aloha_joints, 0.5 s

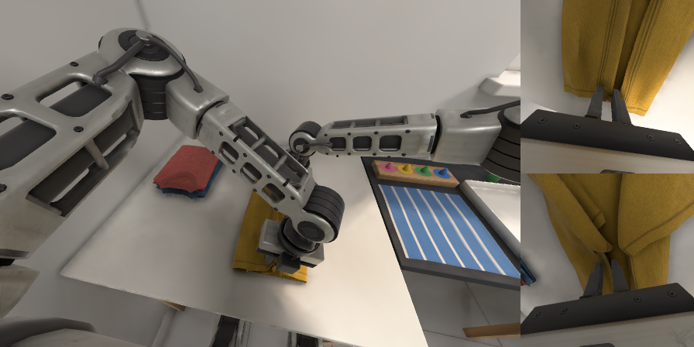R joints 93 15 -110 88 -81 58 -110, 450 17 27, 1 23 -97, -2 -97 -23, 16. L joints 102 -1 -116 114 95 -74 110, 266 6 27, 1 23 -97, -1 -97 -23, 16. Torso joints 302. Base. Camera 121 14 438, 70 12 -70, 17 -99 0
[1.776, -0.018, -2.026, 1.995, 1.667, -1.291, 1.915, 0.14, 1.626, 0.264, -1.928, 1.529, -1.421, 1.011, -1.914, 0.15, 0.302, 0.000, 0.000, 0.000]

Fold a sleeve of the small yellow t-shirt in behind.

[1.768, 0.026, -2.005, 2.029, 1.617, -1.227, 1.926, 0.14, 1.655, 0.232, -1.951, 1.512, -1.418, 1.087, -1.894, 0.15, 0.302, 0.000, 0.000, 0.000]
